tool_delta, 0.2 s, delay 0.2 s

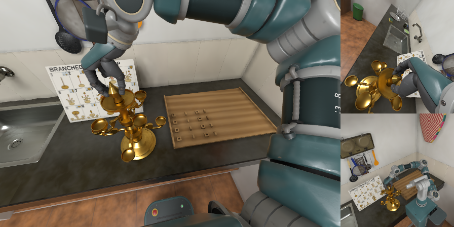R -164 206 256, 0 100 0, -99 0 10, 26, tips 14 23 124, 25 63 126, 7 65 125, -10 40 61, -21 39 55. Base. Head -10 50. Camera 543, 0 77 64, 100 0 0

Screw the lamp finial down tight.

R498499500500500599485t504520495i497488496m499489496r500501497l500501498 B500500500
